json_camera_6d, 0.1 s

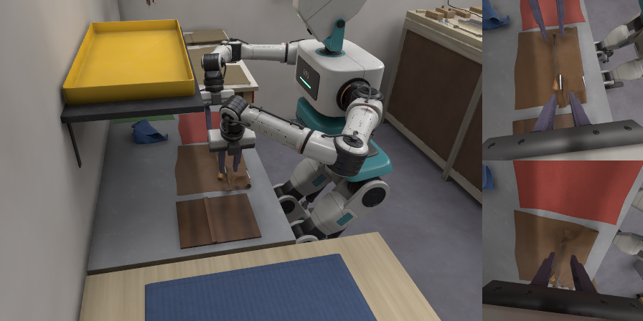R -81 -79 1337, 6 97 25, 98 -11 18, 40. L -39 22 1177, -9 59 81, 98 -10 18, 31. Base. Camera 756, 1 -83 -56
{"right": {"position": [-0.081, -0.079, 1.337], "rotation": [-0.198, -0.234, 0.952, 0.978, -0.107, 0.177], "gripper": 0.040}, "left": {"position": [-0.039, 0.022, 1.177], "rotation": [-0.187, -0.804, 0.564, 0.979, -0.103, 0.178], "gripper": 0.031}, "base": [0.000, 0.000, 0.000]}

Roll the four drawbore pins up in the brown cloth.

{"right": {"position": [-0.081, -0.079, 1.337], "rotation": [-0.198, -0.235, 0.952, 0.978, -0.107, 0.177], "gripper": 0.040}, "left": {"position": [-0.040, 0.020, 1.176], "rotation": [-0.187, -0.804, 0.565, 0.979, -0.103, 0.178], "gripper": 0.031}, "base": [0.000, 0.000, 0.000]}
